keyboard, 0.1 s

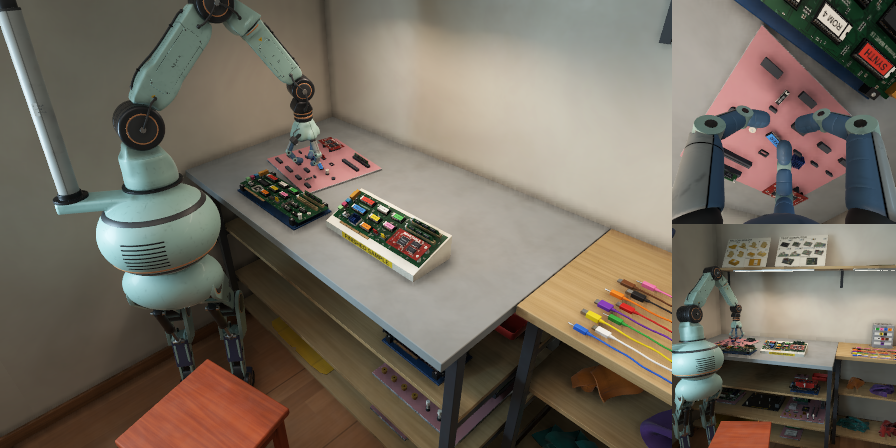R -139 735 1486, 0 100 0, -66 0 75, 30, tips 0 -26 139, 19 11 133, -18 11 132. Base. Camera 805, -3 55 83, 100 6 0

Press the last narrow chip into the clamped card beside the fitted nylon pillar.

> e1 x3 thumb 0 3 -3 index -1 -2 0 middle 1 -2 0
